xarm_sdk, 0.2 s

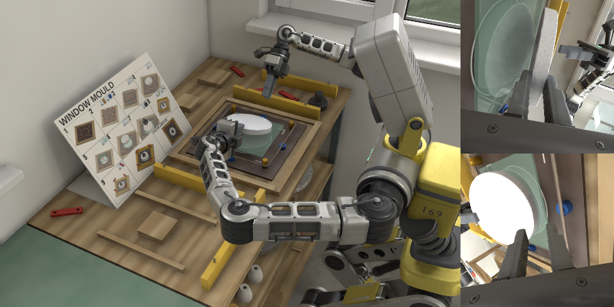R 520 -251 890, 0 70 -72, 0 -72 -70, 24. L 519 -47 877, 1 -95 -32, 1 -32 95, 16. Base. Camera -17 1005 1773, 37 -67 -64, -89 -46 -2
right.set_servo_cartesian([519.9, -251.3, 889.8, -135.9, -0.1, 0.2])
right.set_gripper_position(182)
left.set_servo_cartesian([519.4, -46.7, 877.5, 108.8, 0.1, 0.7])
left.set_gripper_position(125)
base.move(0.0, 0.0, 0.0)

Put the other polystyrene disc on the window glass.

right.set_servo_cartesian([520.0, -251.2, 889.8, -135.9, -0.1, 0.3])
left.set_servo_cartesian([519.3, -46.8, 877.4, 108.5, 0.0, 0.6])
left.set_gripper_position(103)
